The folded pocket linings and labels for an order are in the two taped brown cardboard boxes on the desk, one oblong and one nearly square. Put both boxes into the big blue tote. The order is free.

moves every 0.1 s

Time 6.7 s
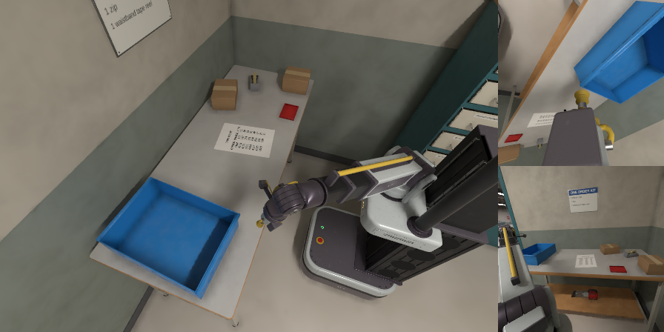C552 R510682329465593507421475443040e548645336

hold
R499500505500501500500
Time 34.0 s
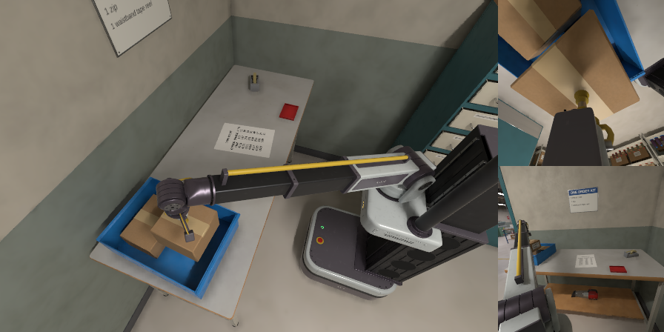C552 R449682330495599511574496567000e475638333

R497553493
R501552499
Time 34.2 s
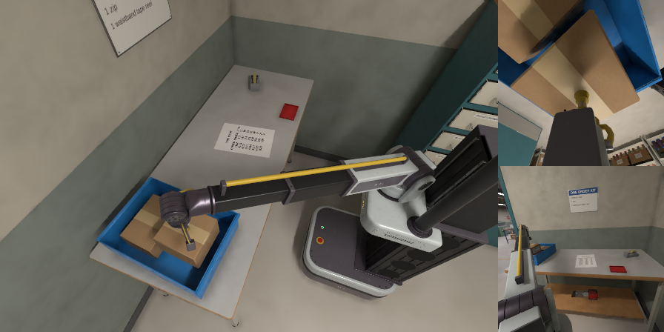C552 R449694329495599511574496567000e474648332

R501548501
R500538500
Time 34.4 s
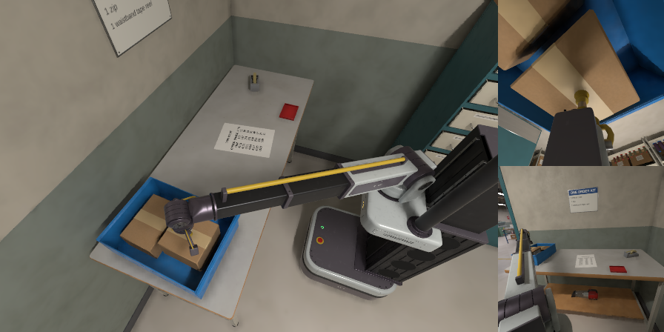C552 R449704329495599511574496567000e475658332

R500526500
R501516500
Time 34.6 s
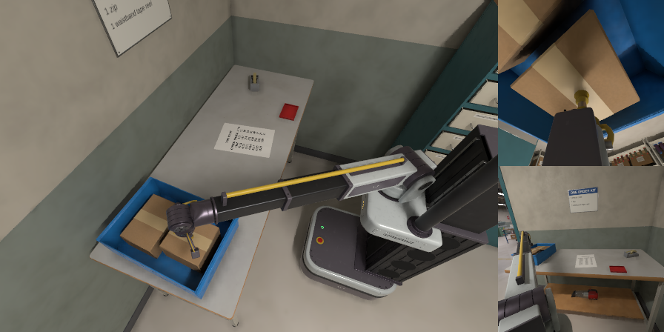C552 R449709329495599511574496567000e475664332

R501512501500500500530
R500506500
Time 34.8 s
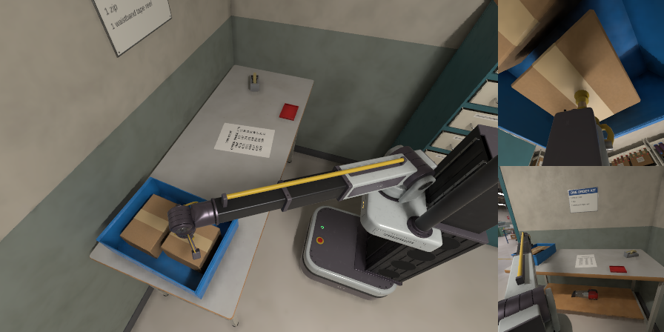C552 R449711329495599511574496567000e475666332

hold
hold
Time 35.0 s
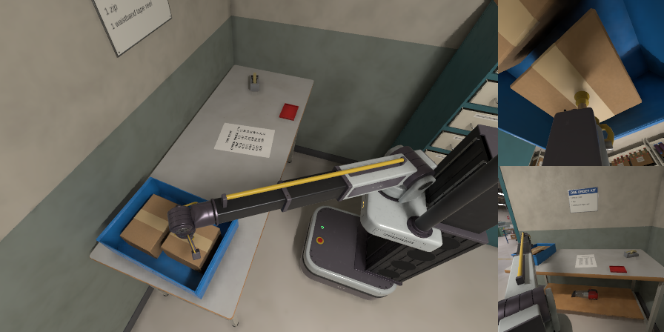C552 R449712329495599511574496567040e475667332

hold
hold
hold
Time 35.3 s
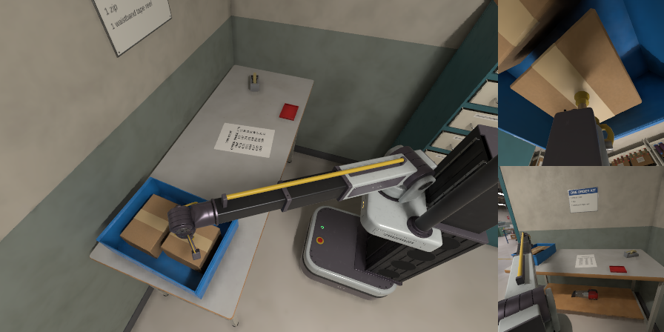C552 R449712329495599511574496567040e475667332

R500493500
R501485501
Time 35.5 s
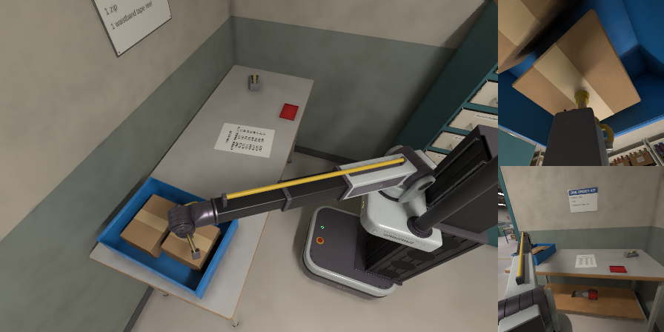C552 R449710329495599511574496567040e475666332

R503472501498500503500
R505462502496500506500
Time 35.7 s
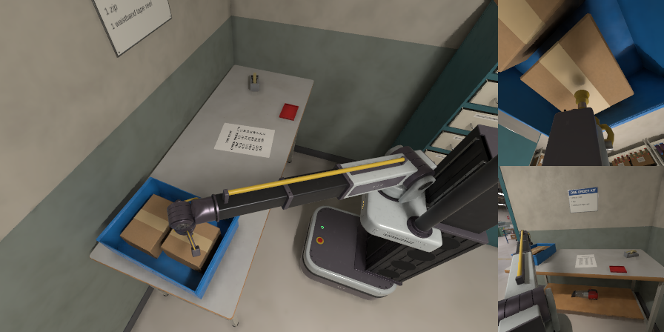C552 R450703329492599509574500567040e476661332

R510457503494499510500
R514458505492499514500
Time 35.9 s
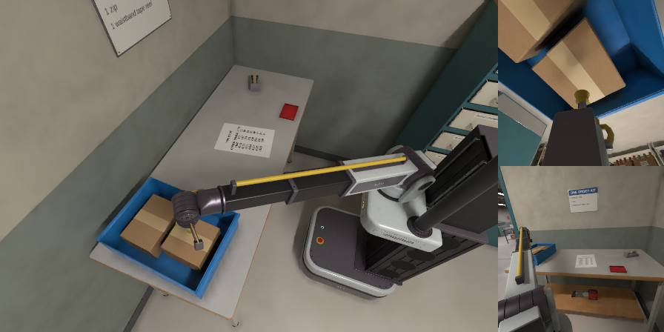C552 R452694330484599504574509567040e481653335

R519460506490499515500
R521462506490499515500
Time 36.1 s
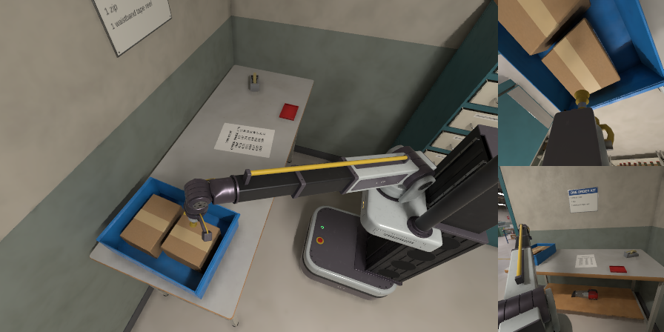C552 R456686331473596496571522566040e490647339

R522464506492499513500
R523466507493499511500
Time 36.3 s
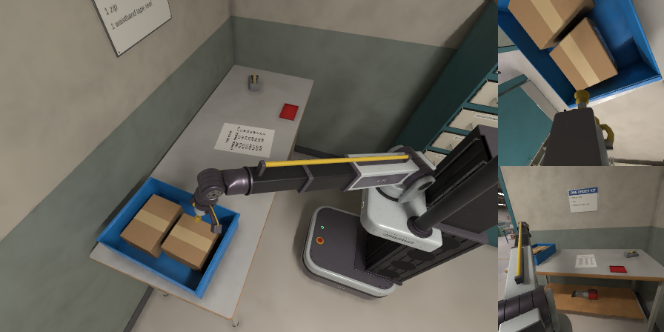C552 R461678333465593491568532565040e499641343

R519474506496500507500
R513484505498500503500
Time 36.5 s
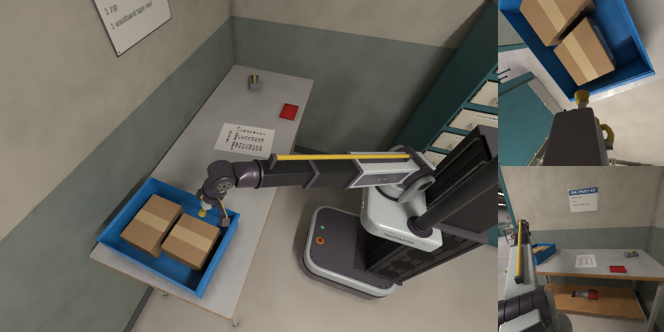C552 R465673334460591489567537564040e506637346

R506493502
hold
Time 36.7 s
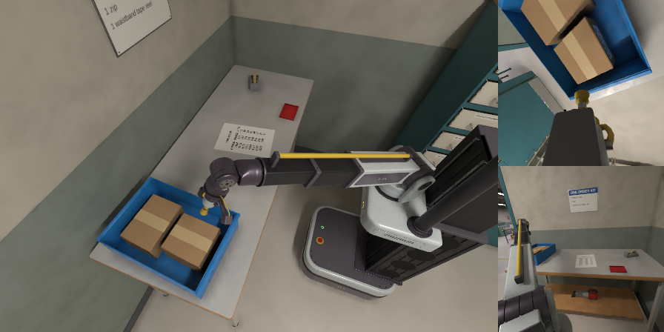C552 R466672334460591488567538564040e507636347

R500499500
hold
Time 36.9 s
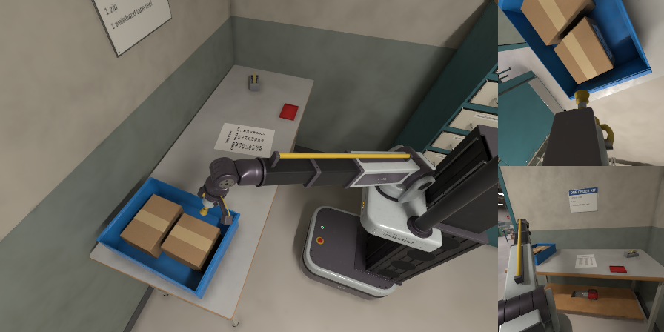C552 R466672334460591488567537564040e507636347

hold
hold
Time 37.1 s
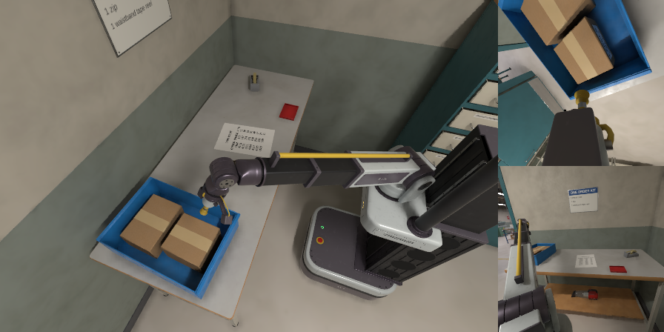C552 R466672334460591488567537564040e507636347

hold
hold
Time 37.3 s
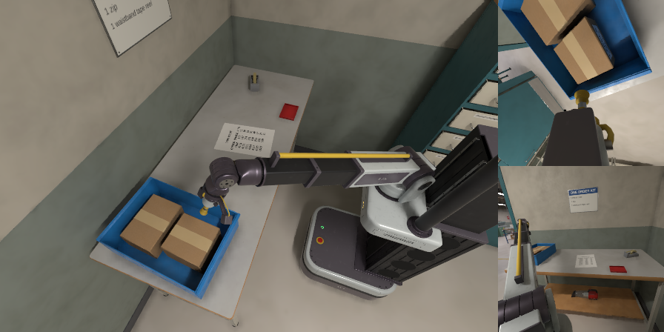C552 R466672334460591488567537564040e507636347

hold
R500500500
done
